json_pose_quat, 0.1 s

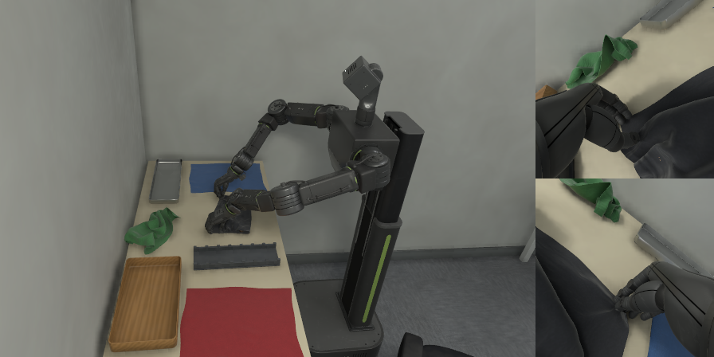R 552 -237 13, 1 14 -99, 100 -5 0, 0, tips 12 38 105, 19 43 106, 2 42 104, -11 38 102, -23 40 92. L 584 -14 15, -1 -14 -99, -100 7 0, 21, tips 13 -22 105, 18 -56 105, 3 -56 106, -11 -57 102, -24 -58 91. Base. Camera 636 1297 1069, -16 -84 -52, -99 14 7
{"right": {"position": [0.552, -0.237, 0.013], "rotation": [0.046, -0.723, -0.687, -0.050], "gripper": 0.000, "thumb": [0.012, 0.038, 0.105], "index": [0.019, 0.043, 0.106], "middle": [0.002, 0.042, 0.104], "ring": [-0.011, 0.038, 0.102], "little": [-0.023, 0.040, 0.092]}, "left": {"position": [0.584, -0.014, 0.015], "rotation": [0.053, 0.681, -0.729, 0.049], "gripper": 0.021, "thumb": [0.013, -0.022, 0.105], "index": [0.018, -0.056, 0.105], "middle": [0.003, -0.056, 0.106], "ring": [-0.011, -0.057, 0.102], "little": [-0.024, -0.058, 0.091]}, "base": [0.000, 0.000, 0.000]}

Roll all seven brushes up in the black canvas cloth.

{"right": {"position": [0.551, -0.237, 0.009], "rotation": [0.048, -0.724, -0.687, -0.049], "thumb": [0.018, 0.073, 0.085], "index": [0.015, 0.024, 0.096], "middle": [0.004, 0.034, 0.101], "ring": [-0.010, 0.038, 0.102]}, "left": {"position": [0.585, -0.014, 0.013], "middle": [0.003, -0.056, 0.105], "little": [-0.023, -0.058, 0.091]}}
